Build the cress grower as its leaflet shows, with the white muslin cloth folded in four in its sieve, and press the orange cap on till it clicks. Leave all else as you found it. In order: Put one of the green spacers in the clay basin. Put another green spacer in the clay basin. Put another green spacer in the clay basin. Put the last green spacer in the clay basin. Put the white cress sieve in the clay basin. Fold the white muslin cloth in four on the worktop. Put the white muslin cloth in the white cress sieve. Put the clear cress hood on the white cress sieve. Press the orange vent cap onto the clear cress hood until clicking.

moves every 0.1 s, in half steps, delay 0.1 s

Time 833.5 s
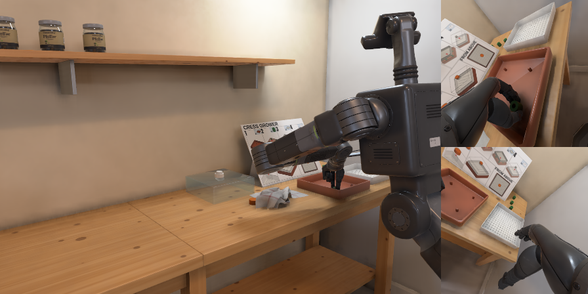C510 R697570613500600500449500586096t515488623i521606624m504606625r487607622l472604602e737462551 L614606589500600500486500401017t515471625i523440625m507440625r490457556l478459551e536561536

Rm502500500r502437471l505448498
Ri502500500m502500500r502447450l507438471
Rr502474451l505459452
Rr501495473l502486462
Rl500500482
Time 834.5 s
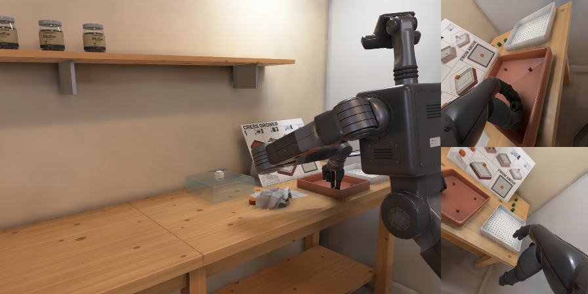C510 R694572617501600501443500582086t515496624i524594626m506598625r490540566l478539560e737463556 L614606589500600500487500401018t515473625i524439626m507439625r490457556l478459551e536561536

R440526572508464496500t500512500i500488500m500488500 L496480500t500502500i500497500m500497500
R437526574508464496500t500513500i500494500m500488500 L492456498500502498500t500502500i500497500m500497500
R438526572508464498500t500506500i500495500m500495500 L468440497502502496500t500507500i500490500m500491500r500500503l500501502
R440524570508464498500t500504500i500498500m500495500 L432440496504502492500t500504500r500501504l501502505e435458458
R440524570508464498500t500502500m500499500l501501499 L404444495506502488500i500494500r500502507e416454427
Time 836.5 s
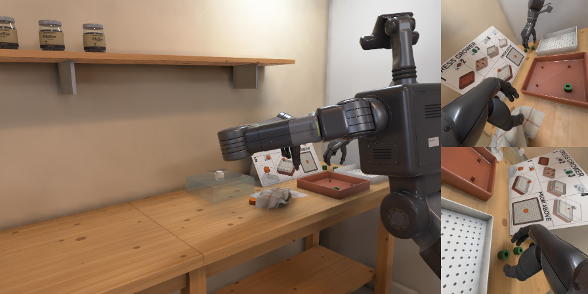C510 R643600681498598520401500488052t515513624i524580625m506580625r490540566l479539560e693506621 L573579588517598507483510402035t515479625i524428626m507428625r490459566l478461559e508540501

L500498498
hold
hold
L502498498
R500494496 L502498496
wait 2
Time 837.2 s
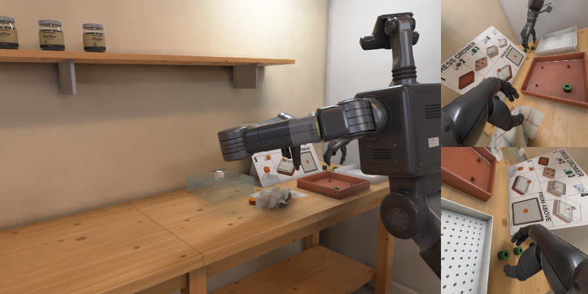C510 R643599681498598520401500488052t515513624i524580625m506580625r490540566l479539560e693506621 L573579588517598507483510402035t515479625i524428626m507428625r490459566l478461559e508541502

L500498498
hold
R500500498t500503500i500497500m500497500
R502514498t500505500i500495500m500495500
R502528498t500505500m500495500
R502536498t500504500i500495500m500495500
R500534500t500504500i500495500m500495500e484526505
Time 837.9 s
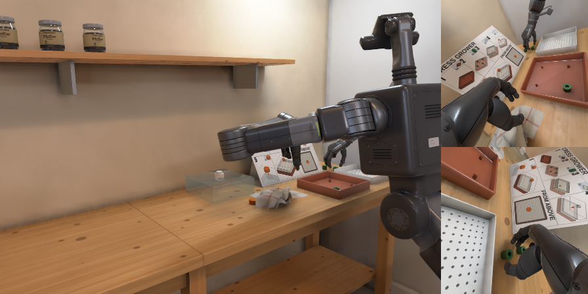C510 R643604680498598520401500488043t515518624i524576625m506575625r490540566l479539560e692508621 L573579588517598507483510402035t515479625i524428626m507428625r490459566l478461559e508541502

R500520500t500504500m500495500e484516503
Rt500504500i500496500m500495500e490506502
Rt500504500i500496500m500495500
Rt500504500m500495500
Rt500504500i500495500m500495500
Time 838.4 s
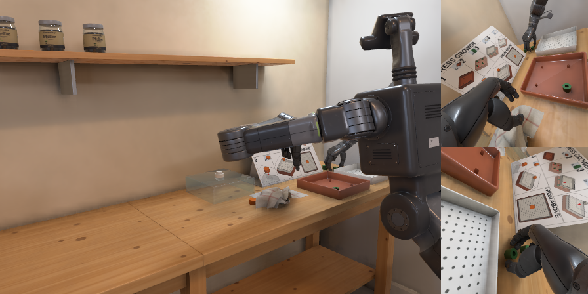C510 R643607681497598520401500488031t515523624i524571625m506568625r490540566l479539560e690511622 L573579588517598507483510402035t515479625i524428626m507428625r490459566l478461559e508541502

Rt500504500i500495500m500495500
Rt500504500i500495500m500495500
Rt500504500i500494500m500495500
Rt499504500i500494500m500495500
Rt499504500i500493500m500495500
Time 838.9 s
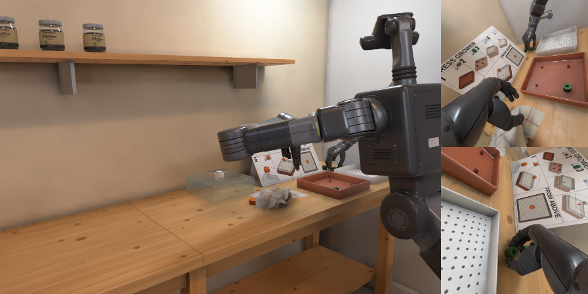C510 R643607681497598520401500488019t516529624i524566626m506560626r490540566l479539560e690511622 L573579588517598507483510402035t515479625i524428626m507428625r490459566l478461559e508541502

Rt499500500i500493500m500499500
Ri500492499
Rt501505499i499496499m500497499r500500499
R502490494t501511497i499496498m500495498r500501498l500500498
R500468488t502516496i499495498m500494497r500500497
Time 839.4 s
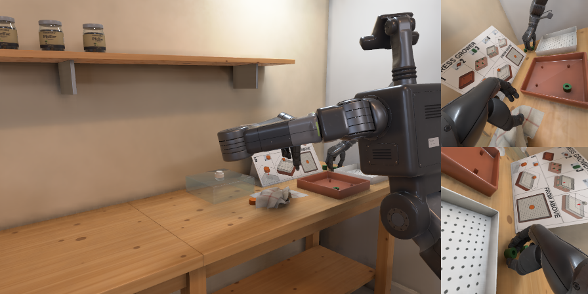C510 R643607681497598520401500488016t515529625i524562626m506558626r490540566l479539560e690511622 L573579588517598507483510402035t515479625i524428626m507428625r490459566l478461559e508541502

R489444470500502500500t502514496i499494498r500500497l501500497e524448487
R474438441500506500500i499493498r500500497e527428479 Le500496500
R461444417500508500500m500494498r500500497l501501497e517418473
R457456405500510500500r500500497e507424472
R455468402500510500500
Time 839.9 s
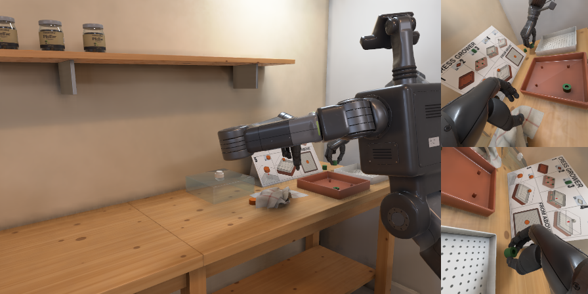C510 R637595668498598520400500493014t515531624i524562626m506557625r490540561l479540556e695497618 L573579588517598507483510402035t515479625i524428626m507428625r490459566l478461559e508540501

R455484400500510500500r500501497l500500498
R455496398498510500500
R453504396498510500500
R453510400500510500500r500501498l500501498
R455518402500510500500
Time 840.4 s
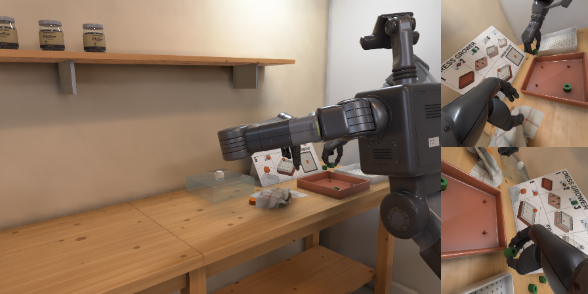C510 R626593643501598520400500502014t515531624i524562626m507557626r490541558l479540553e696486613 L573579588517598507483510402035t515479625i524428626m507428625r490459566l478461559e508540502

R465524421500508500500
R478530447r499501499l500501499
R491526474500502502500
hold
hold
